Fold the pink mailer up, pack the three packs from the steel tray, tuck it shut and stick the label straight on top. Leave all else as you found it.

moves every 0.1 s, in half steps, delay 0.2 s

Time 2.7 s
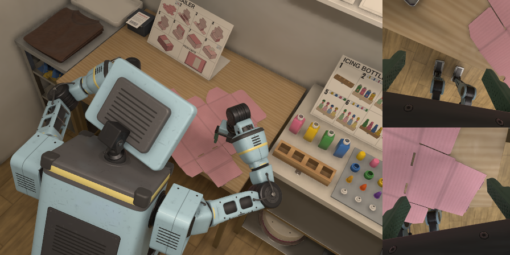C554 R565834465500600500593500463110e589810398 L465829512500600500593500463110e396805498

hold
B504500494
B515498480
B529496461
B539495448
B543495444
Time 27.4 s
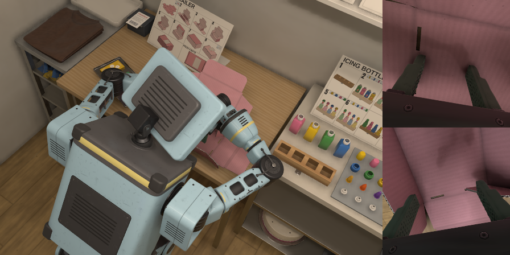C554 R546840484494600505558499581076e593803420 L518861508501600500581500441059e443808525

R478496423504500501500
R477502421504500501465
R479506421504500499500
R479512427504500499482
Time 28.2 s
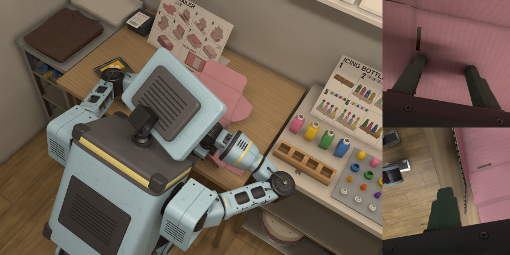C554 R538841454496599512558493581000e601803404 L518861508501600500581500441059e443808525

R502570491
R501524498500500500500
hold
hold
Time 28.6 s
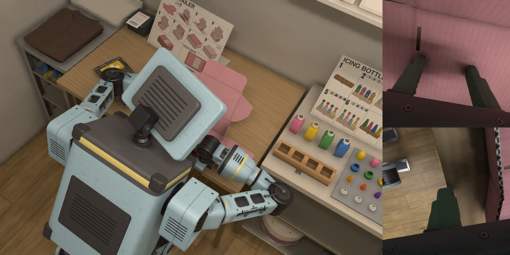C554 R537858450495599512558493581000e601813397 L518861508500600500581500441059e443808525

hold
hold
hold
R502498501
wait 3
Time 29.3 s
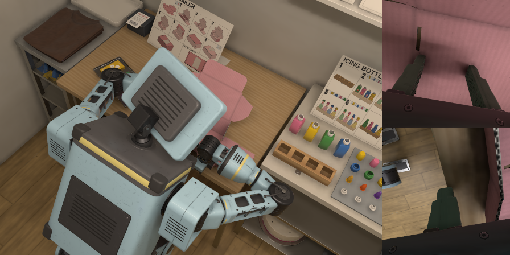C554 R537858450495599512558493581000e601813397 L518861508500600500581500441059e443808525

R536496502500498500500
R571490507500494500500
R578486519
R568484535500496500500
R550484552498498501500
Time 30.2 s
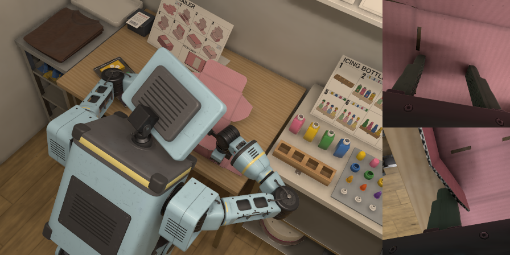C554 R556853461494599510555495583000e603808393 L518861508500600500581500441059e443808525

R439510549473500514500
R428520518471500517500
R429526493475500515500
R457518487486500510500
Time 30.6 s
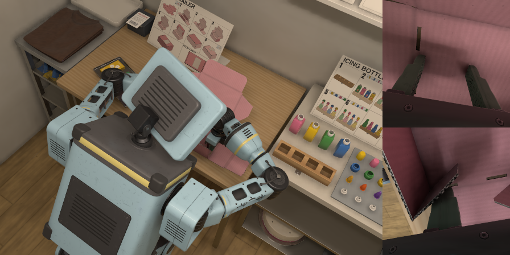C554 R547853474488599495554510583000e596808413 L518861508500600500581500441059e443808525

R486500496
R502456506
R510412512500500500514e504448513
R517406516501500498511e506426513
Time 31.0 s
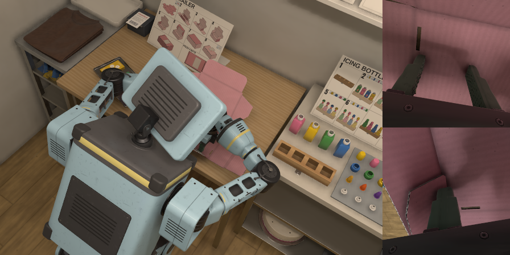C554 R537856473481597484553524581000e591812419 L518861508500600500581500441059e443808525

R524430518501500498536e506432507
R533460520501500496500
R539484520503500495540
R543496521504498493540
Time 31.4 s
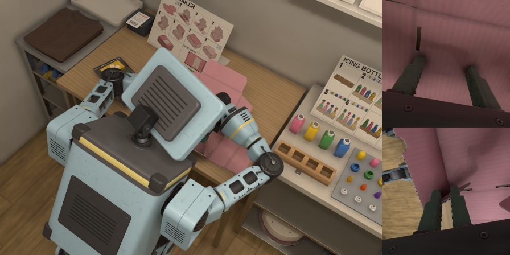C554 R541838476482597484554523581014e592799421 L518861508501600500581500441059e443808525

R545498520504498493540e503482497
R543500521504500493540e503478497
R544500523504500493540
R544500523504500493540
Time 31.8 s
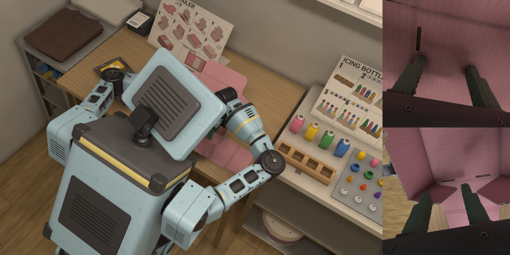C554 R549836480487598487554518582050e593795421 L518861508500600500581500441059e443808525

R539498520504500493532
R524500512
R510500505501500498500
hold
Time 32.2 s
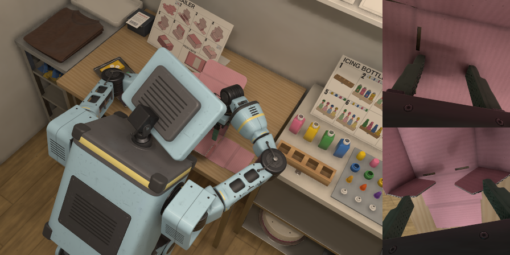C554 R558836485492599490555513583107e593793420 L518861508500600500581500441059e443808525

hold
R501518502496500501500
R502532499495500504500
R495526491
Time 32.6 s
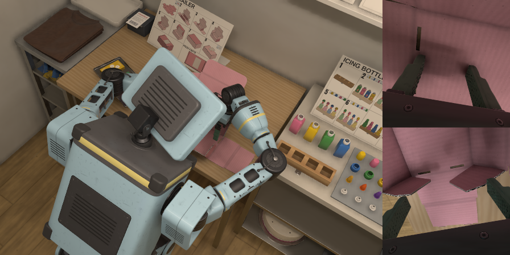C554 R559835486494599490555512583110e593792420 L518861508500600500581500441059e443808525

R488510479500500500500
R482510472
R482510472497500503496
R483512476
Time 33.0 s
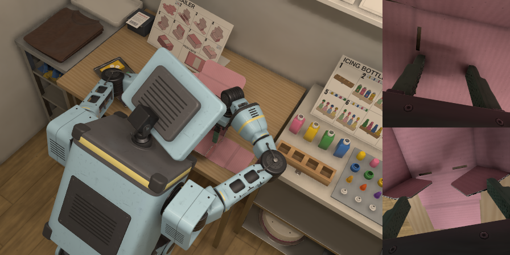C554 R558839484493599490555512583110e594794419 L518861508501600500581500441059e443808525

R486514479
R490518488505500496500
R497520497514500492481e510500483
R500518506510500493500
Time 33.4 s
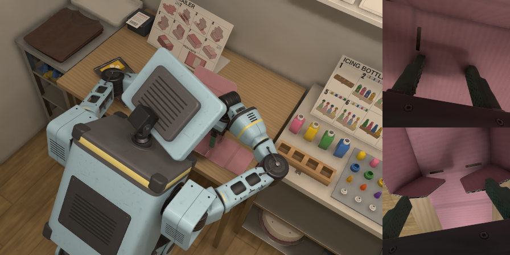C554 R555840478493599489555513583106e595796417 L518861508501600500581500441059e443808525

R502516514505500496479
R497522520505498496500
R492524521507498496511
R483526521
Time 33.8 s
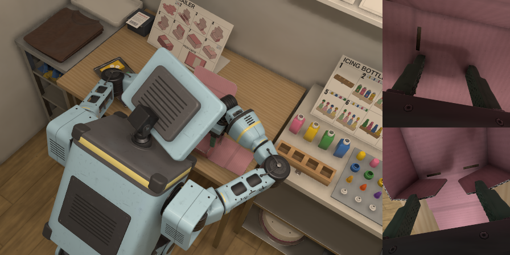C554 R555841479498600497555504583073e596795415 L518861508501600501581500441059e443808525

R480530516 L501514496
R486534510 L501488496
L494460500498506499500
L465442529494534481500
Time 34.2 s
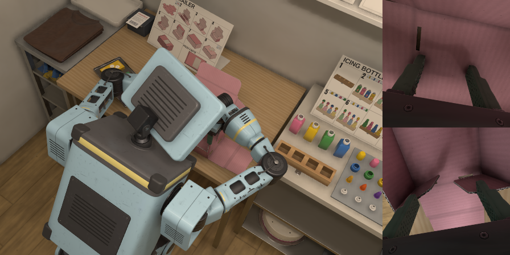C554 R551841483501600501555499584082e594795419 L518861508501600501581500441059e443808525

L432446555488562466500
R503530497494502502500 L423456566486572460500
L437460562489570462500
L456466558496568457500e396498492
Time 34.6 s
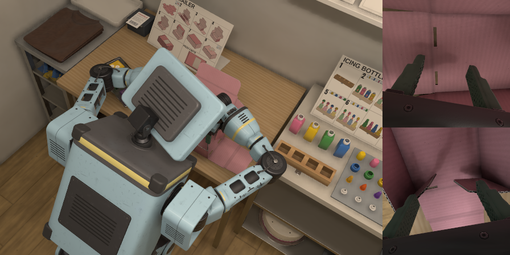C554 R550841484501600502554498584082e594795419 L510850513513599495564488424060e428805528

L480474560505564451500
L497480561512562447500
L509484562514560446500
L515486560514558446500e492544488
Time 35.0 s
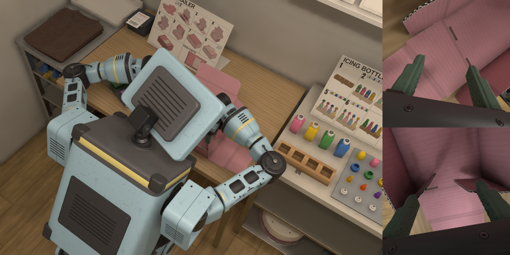C554 R550842484501600502555498584082e594796419 L499843526538590479512473404060e404806527

L517486560513558444500e519566486
L514486556514556446500e544572487
L511494538510538464500e539548491
L506502515504516486500e520520496
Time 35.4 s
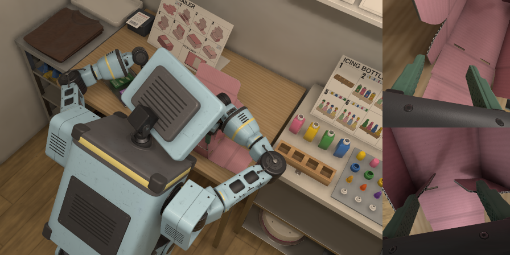C554 R550842484501600502555498584082e594796419 L501839539560573466461489409060e402815524

hold
hold
hold
L502502501500500500500
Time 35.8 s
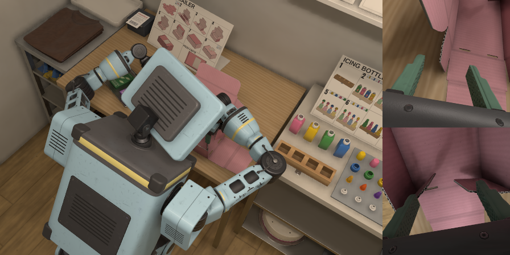C554 R550842484501600502555498584082e594796419 L502838544564564458445500416060e407822523

R507518496494500502507
R512492499
R526472503491500505524
R544470508484500511500
R546482510482500511500
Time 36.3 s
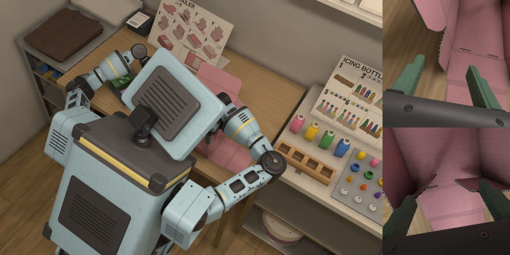C554 R551841484501600501555499584089e594795419 L502838544564564458445500416060e407822523

R527494507 L500500500
R507498502499500502500
L500500500
hold
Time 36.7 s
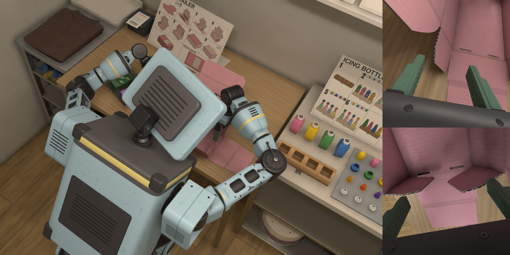C554 R559836486494599491554511583110e593793420 L502838544564564458445500416060e407821523

R500502500
hold
R500502500
R500502500
hold
R500502500
hold
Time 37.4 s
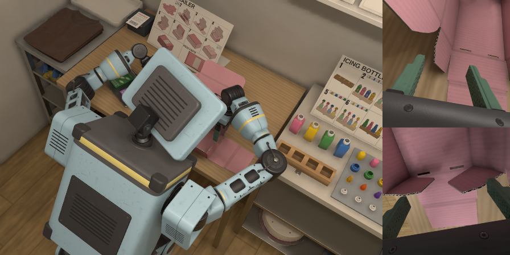C554 R559836485494599491554510583110e593793420 L502838544564564458445500416060e407821523

hold
R499512498496500501500
R499524498493500504500
R495520491
R488508481e507498490
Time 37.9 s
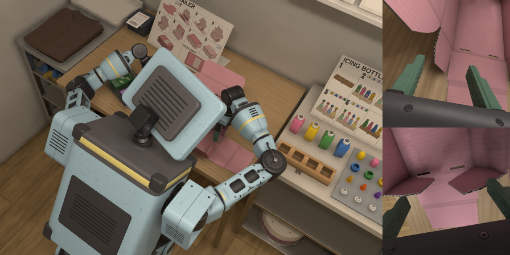C554 R559838485493599490554512583110e593794420 L502838544564564458445500416060e407821523

R483510471500500500500
R482512472500500500500
R485514477
R489514482497500503490
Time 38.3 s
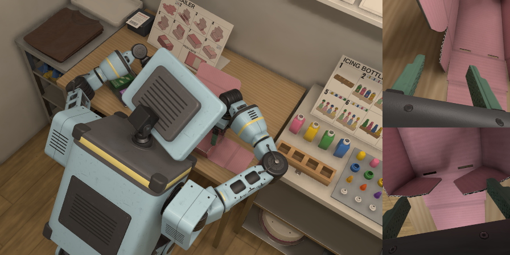C554 R557839481493599490554512583110e595794418 L502838544564564458445500416060e407822523

R493516490502500499500
R497518497512500492500
R501516504512500492500
R502514508505500496487
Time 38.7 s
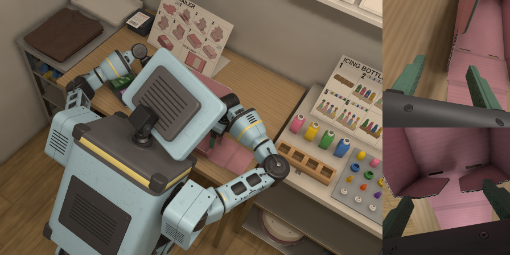C554 R555841478495600493555508583099e596796416 L502838544564564458445500416060e407822523

R498518513503500497500
R490518515505500496490
R482520518
R477520515500500500512
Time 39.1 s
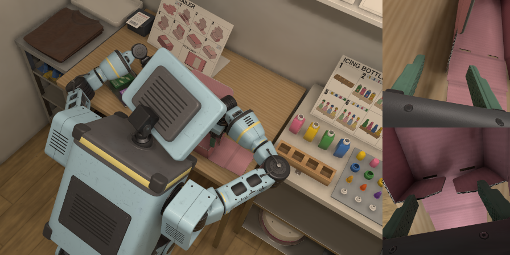C554 R555842480499600499555501583079e596796415 L502838544564564458445500416060e407822523

R482520509
hold
hold
hold
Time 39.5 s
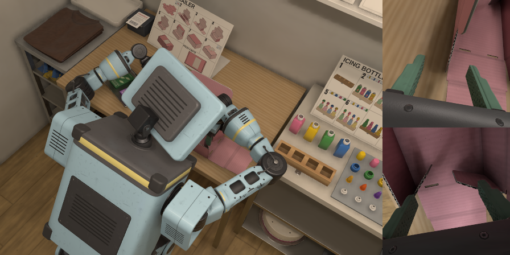C554 R551842483500600500555500584086e594796419 L502838544564564458445500416060e407822523

hold
R500520500500500500496 L523524487
L545546475
L553556466
R499518498 L543550467501500502500
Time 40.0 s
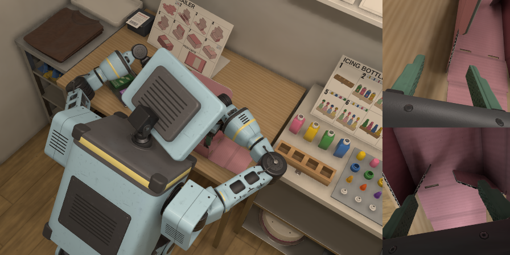C554 R551843483500600500555499584082e594796419 L504839543564564458445500416060e408823523

L499534461507500510500
L454516455514500521496
L441510446521500531500e449470504
L457516437526500540489
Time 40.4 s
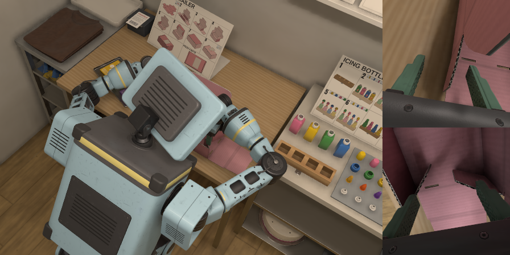C554 R551843483500600500555500584081e594796419 L511850535562567459445500417060e411827521

L485522434530500546500
L508526435531500549500
L533524441528502546500
L548520449524502541518
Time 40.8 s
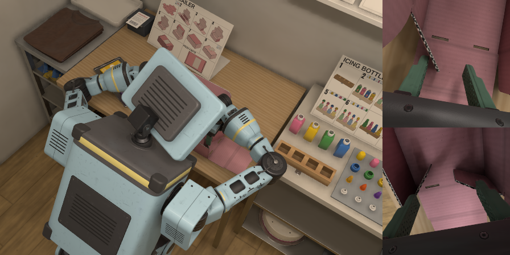C554 R551843482500600500555500584081e594796419 L502853522541588474445501416049e406822522

L555512461519500530500
L556506471514500521538
L546506485510500514500
L532506495507502509500
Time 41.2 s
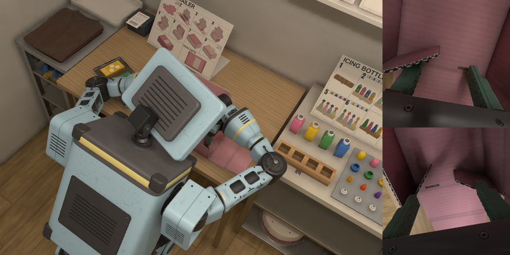C554 R551843482500600500555500584082e594796419 L510856511513599491445500416067e429820524

L517504501
L507494502
R499518498500500500500 L500452500e501460512
L497410497499500498493e502426520
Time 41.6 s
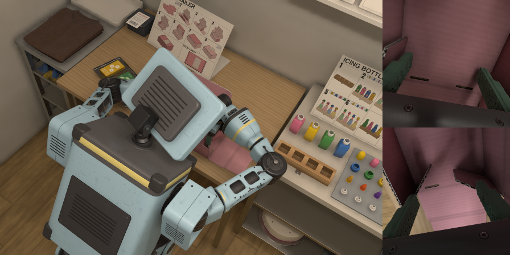C554 R551843483500600500555500584082e594796419 L517857508505600497445500417091e440818523

L487404489e493418521
L474424482499500498475e482440516
L459454474501500498500e467462514
L447480467501500498466e452470514
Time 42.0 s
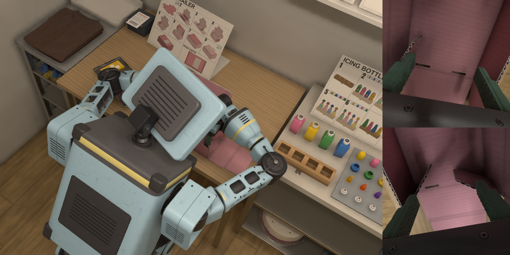C554 R551843483500600500555500583082e594796419 L516843507506600497445501417084e440806526

L440494463501500496500e447480511
L436498460501500496467e445492510
L436502460501500498500
L439504461501500498477
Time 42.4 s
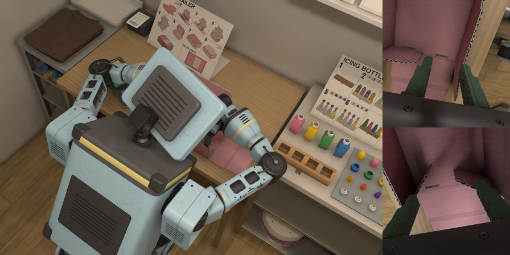C554 R551843483500600500555500584082e594796419 L506836500509600498445504417037e431799528

L447522467501500498500
L455546475501500498500
L469576486
L481594491
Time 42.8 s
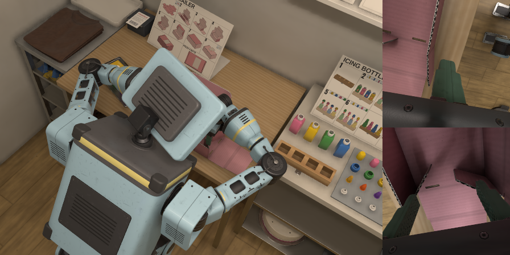C554 R551843483500600500555500584082e594796419 L493838492512599500445507417000e421801529

L491566496
hold
hold
hold
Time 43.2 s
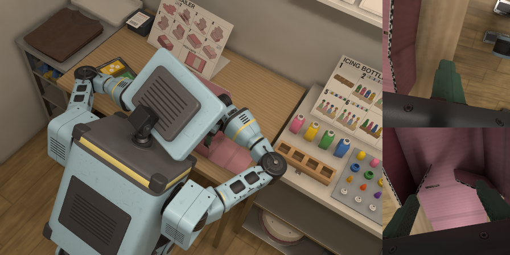C554 R551843483500600500555500584082e594796419 L488854489513599500445507417000e415810527

hold
hold
L495500539
L493500577
L508502587
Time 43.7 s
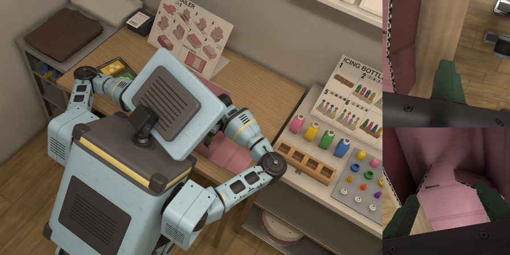C554 R551843483500600500555500584082e594796419 L488854489513599500445507417000e415810527

L532502574498500501500e502490501
L559504552497500503500e547492505
L576508526492500509500
L581512493484500517500
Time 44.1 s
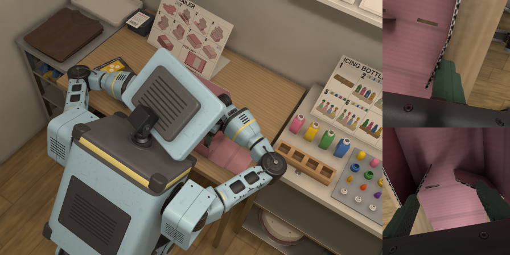C554 R551843483500600500555500584081e594796419 L489854505512599499445506417000e409808527

L574512468479500521500
L551512439475500522500
L526512424474500520500
L510508447484500511500
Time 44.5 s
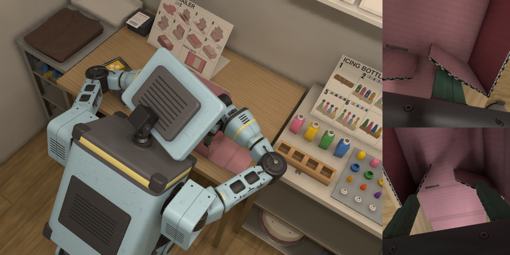C554 R551843483500600500555500584082e594796419 L505856506501599488445491417000e430809527

L503494482
L504446505
L503400518500496500514e505442511
L489404541506480500506e481444514
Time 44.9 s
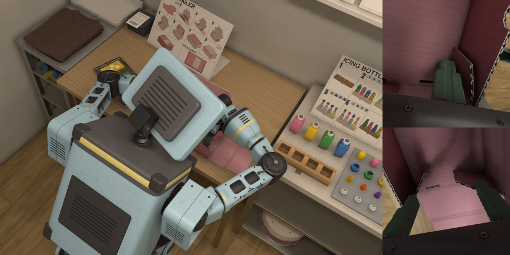C554 R551843482500600500554500584082e594796419 L509857495492597477447476419000e439811525

L473438564515460500506e456460515
L454474586521442500500e432470515
L441498598525430501500e414484512
L434512598525426501500e414494506
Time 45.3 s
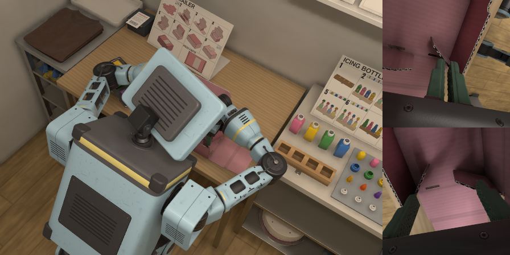C554 R551843482500600500554500584082e594796419 L506839503496598481460481411008e435801528

L435520592521424502500e423498501
L436534581513422502500e426508496
L437544570504420501503e433516492
L437552562500420500503e437520489
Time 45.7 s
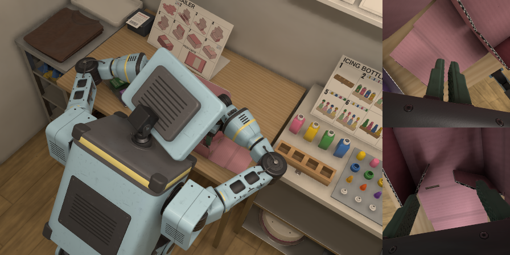C554 R551843482500600500554500584082e594796419 L493840523500600498513498401008e417799529

L437554557500422500489e440516488
L447552548500432500500
L461550538500446500500
L479550521500470500500
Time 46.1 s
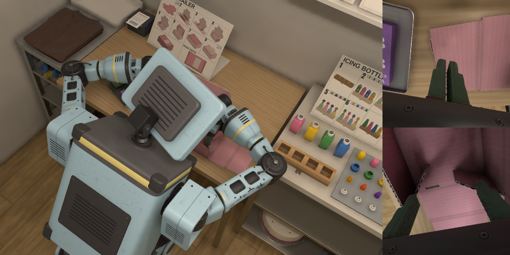C554 R551843482500600500554500584082e594796419 L478851537500600500567500425000e403802527

L494546508500490500500
L501528502
hold
hold
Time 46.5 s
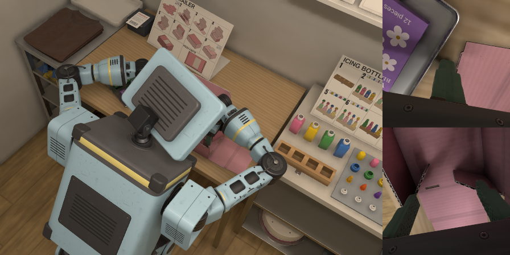C554 R551843482500600500554500584082e594796419 L473861542500600500584500445000e398806525

L507504488501500502500
L510498478500498500500
L511492480
L509482489497500497500
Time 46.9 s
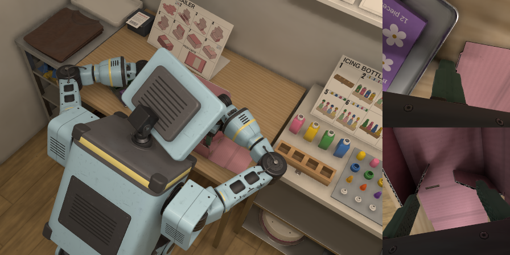C554 R551843482500600500554500584082e594796419 L473861541500600501584501446000e398806525

L512474490490502486500
L516468489482502474500
L521466486478502467500
L527462484477502465500
